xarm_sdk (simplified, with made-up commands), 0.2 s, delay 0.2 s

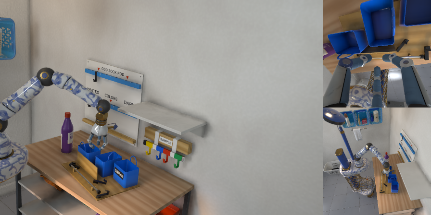R 468 -302 995, 6 19 -98, -77 -62 -17, 30, tips 0 -23 146, 20 12 147, -20 12 147. Base. Camera -629 -1523 1759, 77 57 -30, 62 -78 11
arm.set_servo_cartesian([467.9, -301.6, 995.2, -170.2, 6.0, -49.9])
arm.set_gripper_position(180)
arm.move_thumb(0.0, -23.1, 146.4)
arm.move_index(19.5, 11.9, 146.7)
arm.move_middle(-20.0, 11.7, 146.7)
base.move(0.0, 0.0, 0.0)

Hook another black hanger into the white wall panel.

arm.set_servo_cartesian([423.6, -364.2, 939.8, -186.2, 13.6, -82.5])
arm.set_gripper_position(181)
arm.move_thumb(0.0, -23.0, 146.3)
arm.move_index(19.6, 11.9, 146.7)
arm.move_middle(-20.1, 11.8, 146.7)
base.move(-0.1, -0.1, 0.0)
